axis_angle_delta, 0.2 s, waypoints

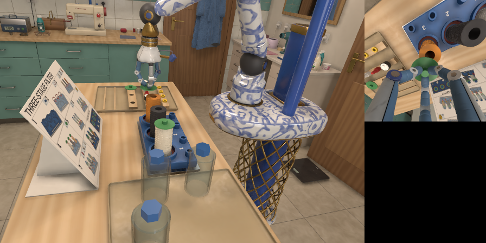R 499 -10 200, 0 -1 -100, 85 53 0, 13, tips 0 -15 146, 13 7 146, -12 7 146. Base. Camera 649 897 552, -28 -83 -49, -96 27 9

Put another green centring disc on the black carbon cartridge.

position: -0.9 6.0 0.4; rotation: 0.70 0.71 0.07 0.5; gripper: 0.0; thumb: 0.0 0.7 -0.3; index: -0.9 -0.5 -0.4; middle: 0.9 -0.5 -0.4
